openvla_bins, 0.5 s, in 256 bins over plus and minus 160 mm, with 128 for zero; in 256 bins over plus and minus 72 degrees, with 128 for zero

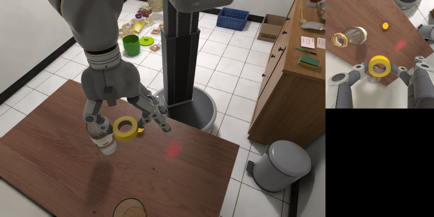R -94 38 472, 6 72 70, 98 -17 8, 57, tips 0 -42 176, 30 102 174, 0 38 178, -30 98 175. Camera 1552, -4 -62 -78

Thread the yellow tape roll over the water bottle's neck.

59 84 129 128 131 132 71 128 128 128 128 128 128 128 128 128 128 127 129
